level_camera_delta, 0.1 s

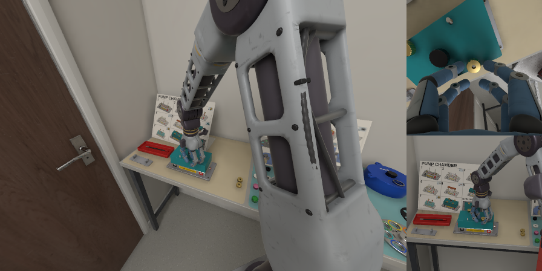R -49 441 470, 0 100 0, 68 0 -74, 32, tips 18 -24 147, 18 24 147, -18 16 144, -18 -16 145. Base. Head -18 33. Camera 541, 0 54 84, 100 0 0

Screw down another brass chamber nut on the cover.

R507500496500445500498t500501500i500499500m500505501r500495501 B500500500 E501500
